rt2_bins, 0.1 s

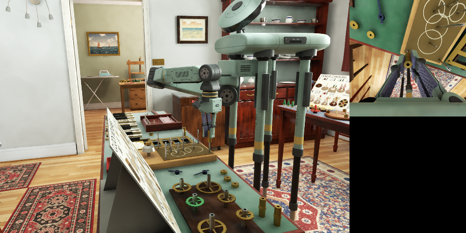R 418 267 120, 0 0 -100, 34 -94 0, 15. Base. Camera 805 1211 415, -24 -95 -22, -97 25 -2

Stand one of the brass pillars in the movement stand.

0 128 128 125 128 128 144 255 128 128 128
